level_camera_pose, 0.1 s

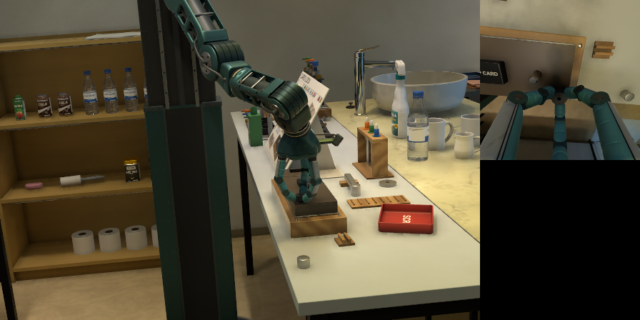R 108 462 1373, -1 100 0, -35 0 -94, 19, tips 0 -19 152, 14 8 151, -16 9 152. Base. Camera 1373, -2 26 97, 100 7 0
R527615593499600500465500406019t500500500i500500500m500500500 B500500500

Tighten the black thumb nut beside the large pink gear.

R527615593500600501424500435004t500516492i484490490m518489489
